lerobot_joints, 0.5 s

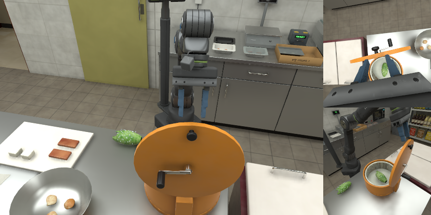R joints 35 28 29 -1 98 1, 526 -355 543, 34 -25 -91, -58 -81 0, 48. Camera 924 -699 951, -68 42 -60, 53 85 0
{"j1.pos": 34.9, "j2.pos": 28.0, "j3.pos": 29.4, "j4.pos": -0.5, "j5.pos": 97.6, "j6.pos": 0.5, "grip.pos": 43}

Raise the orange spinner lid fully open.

{"j1.pos": 34.8, "j2.pos": 18.6, "j3.pos": 51.5, "j4.pos": -0.6, "j5.pos": 74.7, "j6.pos": 0.7, "grip.pos": 43}
